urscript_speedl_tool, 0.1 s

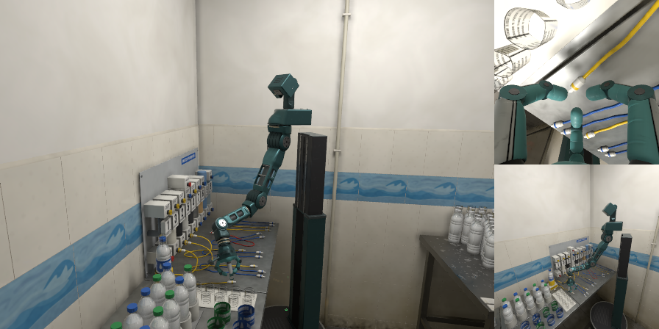R -69 809 1334, 18 98 2, -22 2 98, 30, tips 0 -23 136, 21 12 137, -20 12 137. Base. Camera 849, 0 20 98, 100 -1 0

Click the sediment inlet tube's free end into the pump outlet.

speedl(in_tool([0.020, 0.014, 0.078, 0.00, 0.00, 0.00]), a=5)
rq_move(203)
set_thumb([0.000, 0.000, 0.000])
set_index([0.000, 0.000, 0.000])
set_middle([0.000, 0.000, 0.000])
set_base([0.000, 0.000, 0.00])
